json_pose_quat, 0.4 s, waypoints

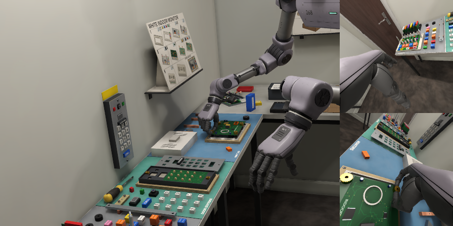R 367 -397 29, 0 0 -100, 90 43 0, 3, tips 15 32 108, 22 58 109, 5 43 72, -11 40 64, -27 37 57. L 593 425 223, 0 0 -100, -100 0 0, 96, tips 15 12 123, 26 -105 124, 5 -106 125, -16 -106 122, -40 -102 103. Base. Camera 1113 1197 706, -31 -90 -30, -93 36 -11
{"right": {"position": [0.367, -0.397, 0.029], "rotation": [0.001, -0.536, -0.844, -0.001], "gripper": 0.003, "thumb": [0.015, 0.032, 0.108], "index": [0.022, 0.058, 0.109], "middle": [0.005, 0.043, 0.072], "ring": [-0.011, 0.040, 0.064], "little": [-0.027, 0.037, 0.057]}, "left": {"position": [0.593, 0.425, 0.223], "rotation": [0.000, 0.707, -0.707, 0.000], "gripper": 0.096, "thumb": [0.015, 0.012, 0.123], "index": [0.026, -0.105, 0.124], "middle": [0.005, -0.106, 0.125], "ring": [-0.016, -0.106, 0.122], "little": [-0.040, -0.102, 0.103]}, "base": [0.000, 0.000, 0.000]}

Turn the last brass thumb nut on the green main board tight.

{"right": {"position": [0.366, -0.398, 0.029], "rotation": [0.002, -0.760, -0.650, 0.001], "gripper": 0.000, "thumb": [0.019, 0.049, 0.100], "index": [0.021, 0.042, 0.099], "middle": [0.005, 0.044, 0.067], "ring": [-0.011, 0.040, 0.059], "little": [-0.027, 0.037, 0.054]}}
